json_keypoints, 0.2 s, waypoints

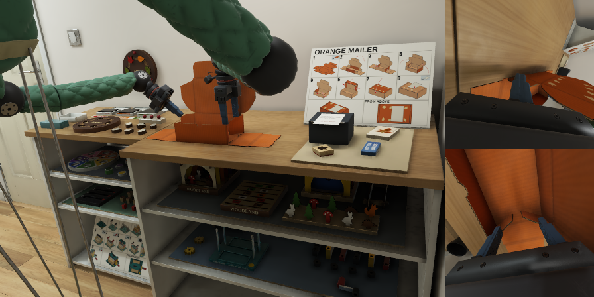R 797 -147 78, 3 0 -100, 100 7 3, 76. L 868 134 60, 18 -72 -67, 4 -68 73, 0. Base. Camera -277 -783 400, 80 51 -33, 50 -86 -9
{"right": {"points": [794.0, -146.5, 198.4, 749.4, -150.0, 77.1, 845.6, -143.3, 79.8]}, "left": {"points": [846.1, 220.0, 140.9, 868.1, 127.1, 67.6, 867.2, 140.6, 52.9]}, "base": [0.0, 0.0, 0.000]}

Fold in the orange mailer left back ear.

{"right": {"points": [793.9, -147.3, 187.8, 747.5, -150.1, 67.0, 844.2, -143.5, 68.7]}, "left": {"points": [845.6, 198.2, 140.8, 868.1, 105.7, 67.0, 867.2, 119.3, 52.3]}, "base": [0.0, 0.1, 0.001]}
